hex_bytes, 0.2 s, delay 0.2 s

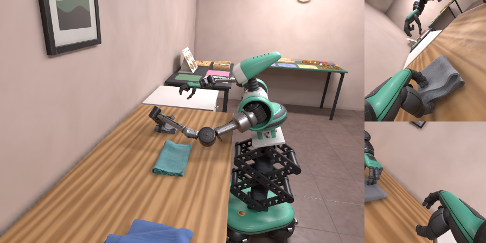R 38 586 1884, -53 84 -6, -84 -54 -9, 50, tips 15 14 124, 23 79 125, 7 79 125, -10 40 66, -22 39 60. L -109 716 1589, -4 96 29, -21 28 -94, 46, tips 15 -16 125, 24 -77 125, 6 -77 125, -10 -40 66, -22 -39 60. Base. Camera 1540, 1 39 92, 100 -3 0

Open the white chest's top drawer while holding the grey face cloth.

8008008008008008007A68008008008008008008008008008008008008008008008087FF7F18008008008C17FD7D88088008268007FE829800800800800800800800800800800
